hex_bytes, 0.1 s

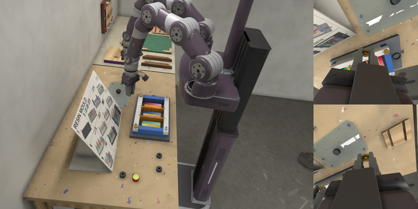R -101 798 1353, 0 100 0, 36 0 93, 19. L -64 799 1090, 0 100 1, 59 -1 80, 20. Base. Camera 922, 7 62 78, 99 -11 0

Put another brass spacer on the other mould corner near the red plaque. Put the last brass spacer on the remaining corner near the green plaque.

7FB7FD7FD800800800FFF7FB7FF7FE800800800FFF6EF9107C3
